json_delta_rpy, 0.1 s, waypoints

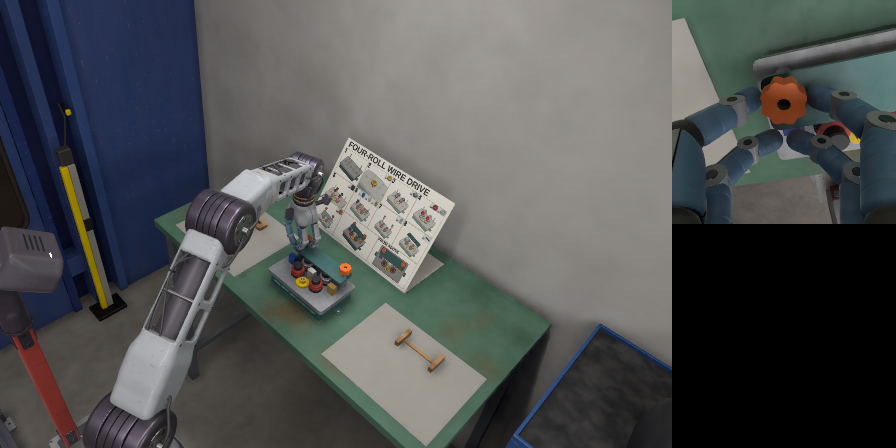R 943 220 111, 0 1 -100, -18 -98 0, 32, tips 18 -23 148, 18 24 147, -18 9 143, -18 -9 143. Base. Camera 132 -569 1156, 59 48 -65, 69 -72 9

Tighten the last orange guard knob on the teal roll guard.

{"arm": {"position": {"x": 0.6, "y": -9.4, "z": 1.0}, "rotation": {"roll": -0.1, "pitch": -0.3, "yaw": 29.6}, "grip": 0.33, "thumb": {"thumb_x": 0.0, "thumb_y": -5.1, "thumb_z": -1.0}, "index": {"index_x": 0.0, "index_y": 4.2, "index_z": -1.0}, "middle": {"middle_x": 0.0, "middle_y": 13.2, "middle_z": 2.5}, "ring": {"ring_x": 0.0, "ring_y": -13.7, "ring_z": 2.5}}, "base": {"forward": 0.3, "left": 0.5, "turn_left": 0.0}}
